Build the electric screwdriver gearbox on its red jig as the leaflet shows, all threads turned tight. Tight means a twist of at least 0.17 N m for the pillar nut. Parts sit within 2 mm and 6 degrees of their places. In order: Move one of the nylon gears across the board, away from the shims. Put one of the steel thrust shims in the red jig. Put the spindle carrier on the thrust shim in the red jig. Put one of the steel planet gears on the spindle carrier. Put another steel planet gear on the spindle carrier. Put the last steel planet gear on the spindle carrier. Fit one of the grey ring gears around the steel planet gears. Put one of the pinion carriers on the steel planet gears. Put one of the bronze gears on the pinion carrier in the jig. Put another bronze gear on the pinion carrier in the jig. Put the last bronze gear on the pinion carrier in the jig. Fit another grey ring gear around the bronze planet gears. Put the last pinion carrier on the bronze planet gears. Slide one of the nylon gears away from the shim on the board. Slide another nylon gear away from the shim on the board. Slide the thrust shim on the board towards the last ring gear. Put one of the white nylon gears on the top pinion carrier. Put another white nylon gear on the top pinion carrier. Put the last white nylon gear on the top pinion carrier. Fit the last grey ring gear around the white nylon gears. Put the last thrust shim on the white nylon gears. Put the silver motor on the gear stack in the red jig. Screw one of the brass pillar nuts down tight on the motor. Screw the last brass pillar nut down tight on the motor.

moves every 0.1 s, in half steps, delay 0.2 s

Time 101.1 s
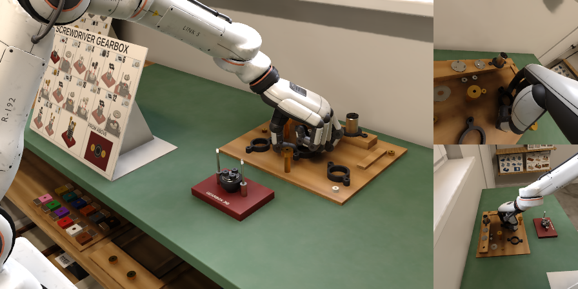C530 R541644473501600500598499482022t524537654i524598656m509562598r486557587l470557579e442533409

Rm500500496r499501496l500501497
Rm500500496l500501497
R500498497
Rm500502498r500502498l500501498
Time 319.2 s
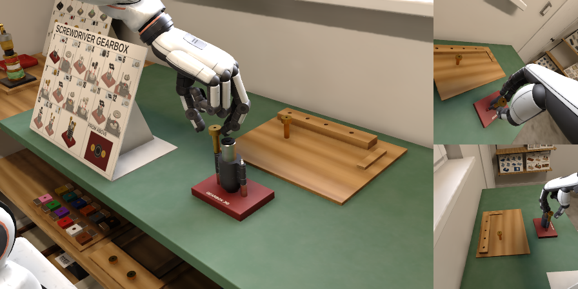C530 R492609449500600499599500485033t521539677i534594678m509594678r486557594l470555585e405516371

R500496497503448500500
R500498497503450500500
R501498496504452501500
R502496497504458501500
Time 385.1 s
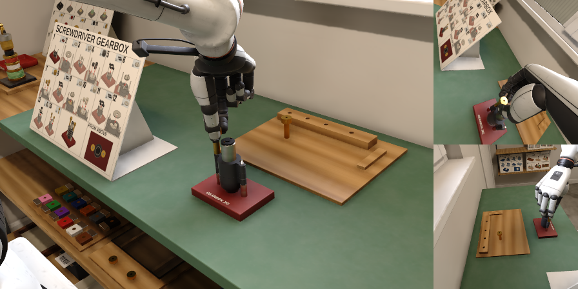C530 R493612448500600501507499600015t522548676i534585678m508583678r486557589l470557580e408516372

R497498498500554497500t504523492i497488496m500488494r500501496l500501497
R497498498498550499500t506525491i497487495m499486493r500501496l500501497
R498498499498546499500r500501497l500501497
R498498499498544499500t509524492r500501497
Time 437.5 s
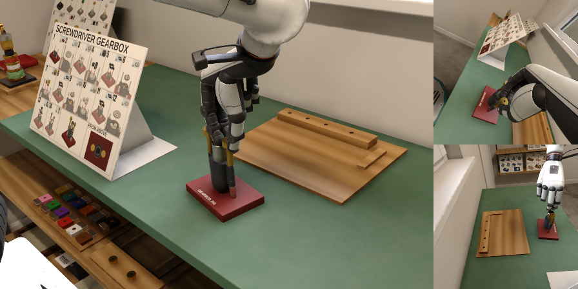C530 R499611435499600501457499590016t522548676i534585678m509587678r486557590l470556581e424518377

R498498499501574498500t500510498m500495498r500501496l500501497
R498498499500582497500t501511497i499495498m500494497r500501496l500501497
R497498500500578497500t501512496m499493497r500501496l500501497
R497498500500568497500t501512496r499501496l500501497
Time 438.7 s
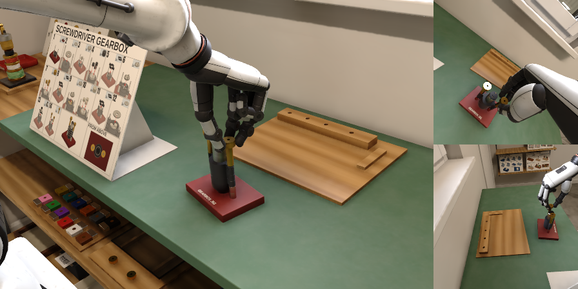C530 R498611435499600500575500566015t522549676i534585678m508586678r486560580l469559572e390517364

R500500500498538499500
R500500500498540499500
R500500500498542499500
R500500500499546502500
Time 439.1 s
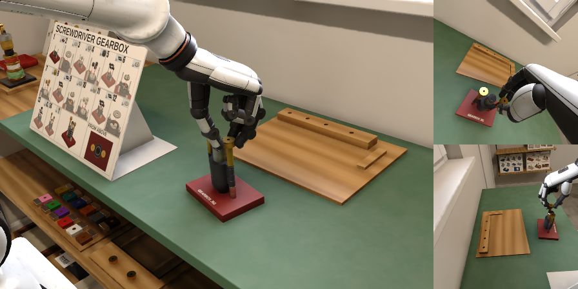C530 R498611435500600501591499541015t521549676i534585678m508586678r486561579l469559572e389518360

R500500500499552502500
R500498500498564499500
R500498500497574498500
R502498501497584500500
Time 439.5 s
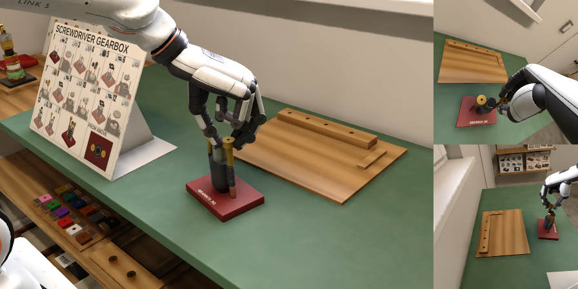C530 R498611436500600501600500505015t521549676i534585678m508586678r486561579l469559572e393517360

R503498500498594503500
R503498500496600502500t499512497
R503498500496600502500
R503498500498602503500
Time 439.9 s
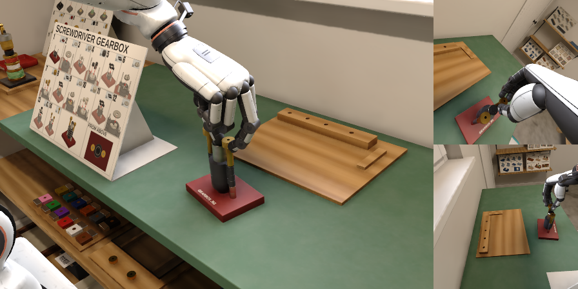C530 R499610436501600501582499443015t522549676i534585678m508585678r486561579l469559572e405516371

R501500498498602503500
R501500498498604503500
R501500498499602504500
R501502496502596504500
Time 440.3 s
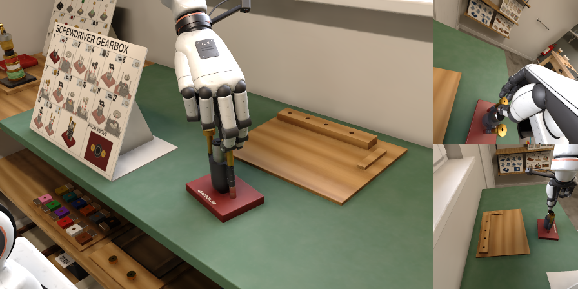C530 R499610436502600499520499402015t520548677i534584678m508586678r486561579l469559572e420519390

R500500497502580504500
R500500497500556503500t502513496
R498500499500524503500
hold
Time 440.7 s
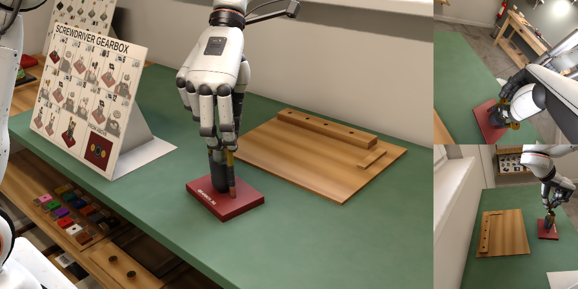C530 R500610436500600499455499411015t519549677i534584678m508586678r486561579l469559572e434526400

hold
R498500499502500501500t501509498i499497499m500495498
Rt500503500i500499500m500499500
Rt500499500i500501500m500501500
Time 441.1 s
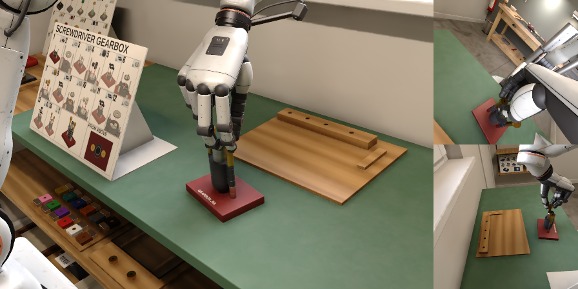C530 R500610436500600499451499413015t520549676i534584678m508586678r486561579l469559572e437527400

Rt500499500i500501500m500501500
Rt500498500i500502500m500502500
Rt500498500i500502500m500503500
Rt500493500i500506500m500506500r500499502l500499502
Rt501493500i500508500r500498506l500498505
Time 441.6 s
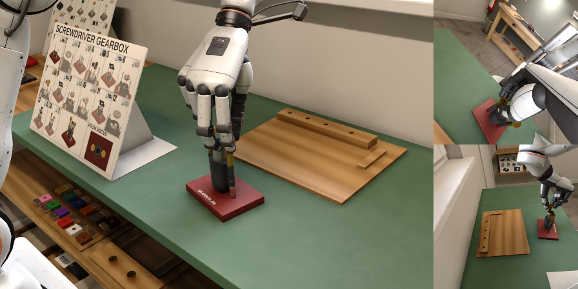C530 R499611436499600499451499413020t520546677i534587678m508588678r486561579l469559572e437527400

Ri500505500r500498505
Rr500498509l501498507
Rm501500500l501500505
Rr500499506l500500504
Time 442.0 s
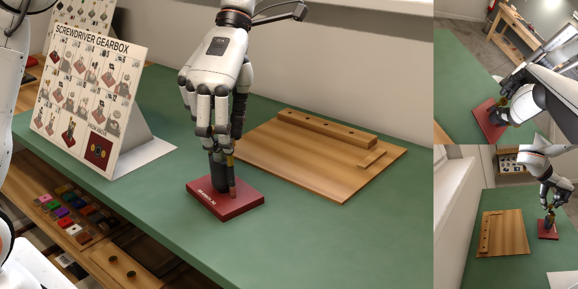C530 R499611436499600499451499413033t521539677i534594678m508593678r486559585l469557577e437527400

Rr500500503l500500502
R500496497r500500503l500500502
R500494497l501500502
R498492499l501499501
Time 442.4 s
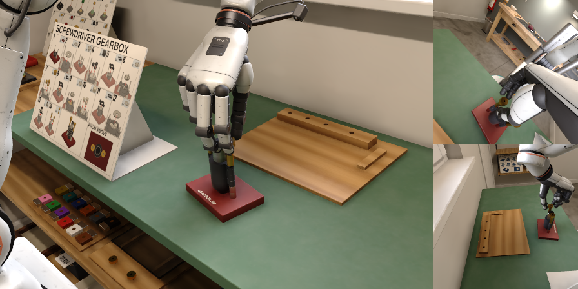C530 R499611436499600499451499413033t521539677i534594678m509593678r486557592l469556582e437527400

R498490499500494500500l501499501
R498492499500468500500
R497496498500438500500
R496498499500416500500
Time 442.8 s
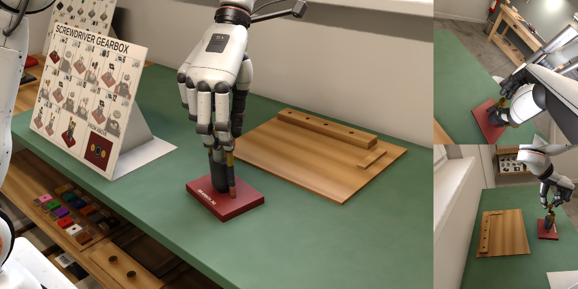C530 R499609436499600499452499412033t521539677i534594678m509593678r486557594l470556584e436527400

R496496499500404500500
R496496499501398498500
R497496498501398498500
R495496496501398498500
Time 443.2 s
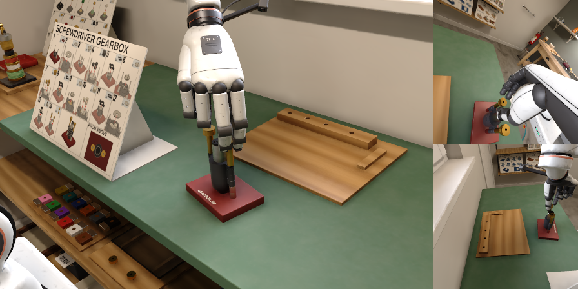C530 R499609436499600499518499402033t521539677i534594678m509593678r486557594l470556584e425521395

R494496498501400498500
R495498496503398500500
R497498498503402500500
R498498496504414498500
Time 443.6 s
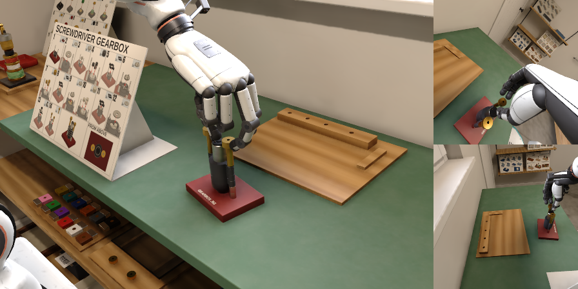C530 R498609436499600498582500442033t521539677i534594678m509593678r486557594l470556584e410516377

R498498496504422498500
R498498496504432498500
R500496497504444498500
R501498496504452498500
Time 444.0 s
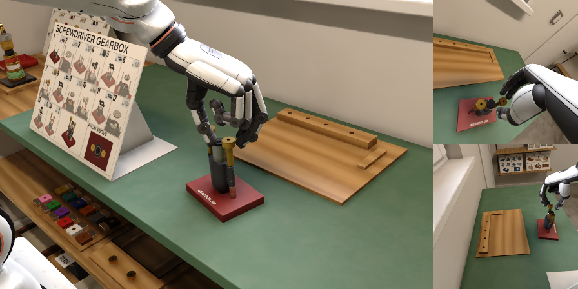C530 R498609436499600498600501502033t521539677i534594678m509593678r486557594l470556584e396517362

R502498497503456500500
R502498497504458501500
R501498498504460501500
R501498496503460500500
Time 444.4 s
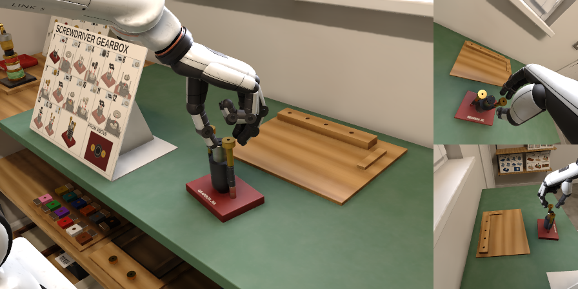C530 R498609436500600499593500538033t521539677i534594678m509593678r486557594l470556584e390518360

R501498496503462500500
R501500498503462500500
R501500498502460501500
R501500498502458501500
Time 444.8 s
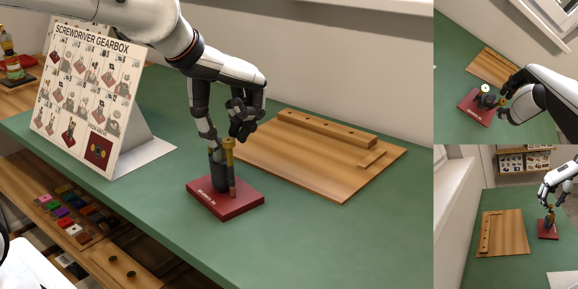C530 R498609435501600500577500564033t521539677i534594678m509593678r486557594l470556584e389518362

R501498498503456502500
R501500498503452502500
R504500498502446501500
R501500498502444501500
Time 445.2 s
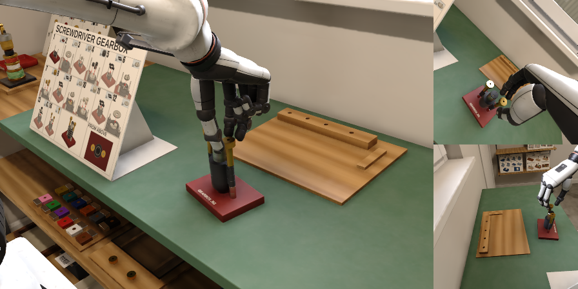C530 R498609435501600500556500583033t521539677i534594678m509593678r486557594l470556584e393517366

R501502498500436503500
R501502498500426503500
R504504498502422504500
R503504500501424506500
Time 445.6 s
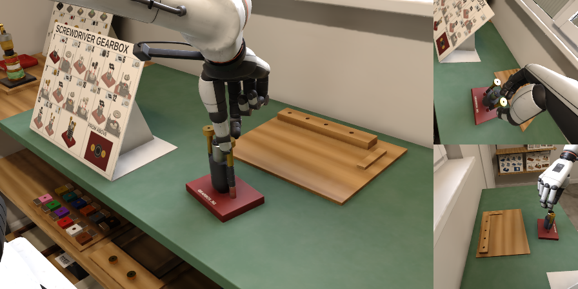C530 R498609435501600500508500600033t521539677i534594678m509593678r486557594l470556584e404516371

R503504500499436504500
R500502500499464504500
hold
hold
